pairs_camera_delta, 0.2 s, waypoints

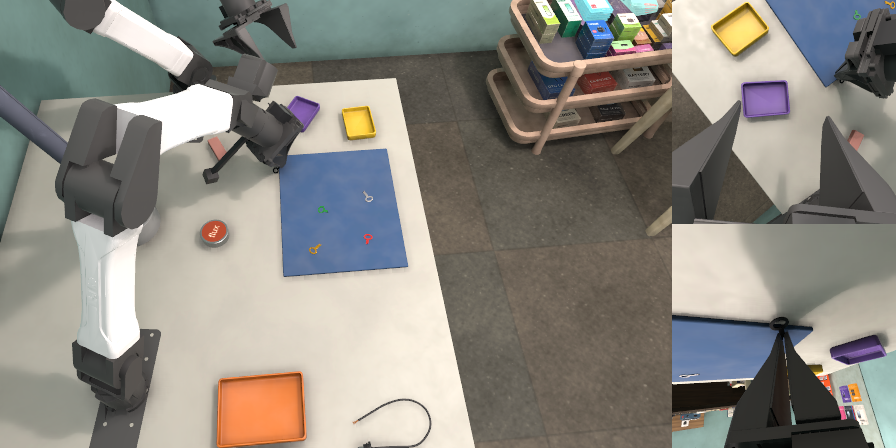R -110 -119 1018, 43 15 89, -61 -68 41, 3. L -110 -324 980, 42 78 46, -65 61 -44, 75. Camera 821, 0 -53 -85

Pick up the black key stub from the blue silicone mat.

R: position x=-2 y=-7 z=-21 rotation rx=+0.8 ry=+0.5 rz=-0.3 grip=-1
